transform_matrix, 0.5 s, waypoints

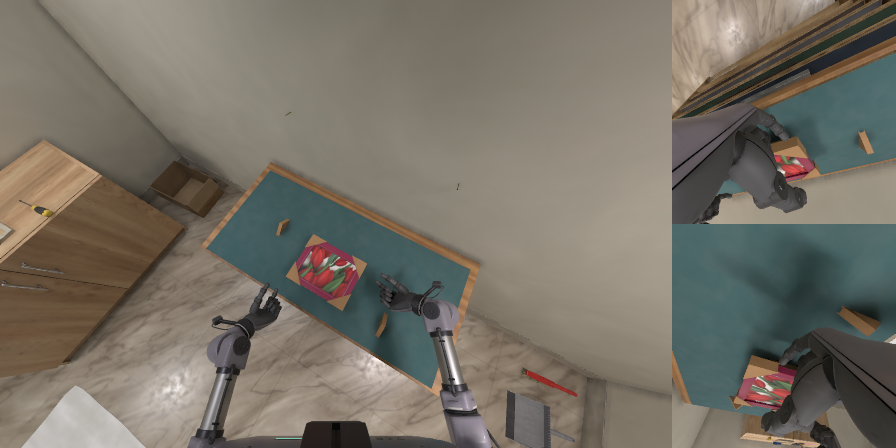R 345 -160 137, 64 77 -6, -23 11 -97, 46, tips 15 4 124, 24 87 125, 5 43 74, -11 40 66, -27 37 59. L 315 226 134, 92 -38 -5, 14 22 97, 46, tips 15 -5 124, 24 -88 125, 5 -43 74, -11 -40 66, -27 -38 59. Base. Head 0 67. Camera 218 0 956, 39 0 -92, 0 -100 0
right matrix: 0.738 -0.228 0.635 0.345 -0.628 0.115 0.770 -0.160 -0.248 -0.967 -0.058 0.137; gripper: 0.046; thumb: 0.015 0.004 0.124; index: 0.024 0.087 0.125; middle: 0.005 0.043 0.074; ring: -0.011 0.040 0.066; little: -0.027 0.037 0.059
left matrix: 0.362 0.138 0.922 0.315 0.897 0.216 -0.385 0.226 -0.252 0.967 -0.046 0.134; gripper: 0.046; thumb: 0.015 -0.005 0.124; index: 0.024 -0.088 0.125; middle: 0.005 -0.043 0.074; ring: -0.011 -0.040 0.066; little: -0.027 -0.038 0.059
base: 0.000 0.000 0.000
head: 0.000 1.168

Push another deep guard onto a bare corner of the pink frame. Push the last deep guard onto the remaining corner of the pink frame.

right matrix: 0.740 -0.223 0.635 0.325 -0.625 0.120 0.771 -0.172 -0.248 -0.967 -0.051 0.175; gripper: 0.045; thumb: 0.015 0.005 0.124; ring: -0.012 0.041 0.065; little: -0.027 0.037 0.058
left matrix: 0.363 0.132 0.923 0.307 0.897 0.218 -0.384 0.245 -0.252 0.967 -0.040 0.172; ring: -0.012 -0.040 0.066
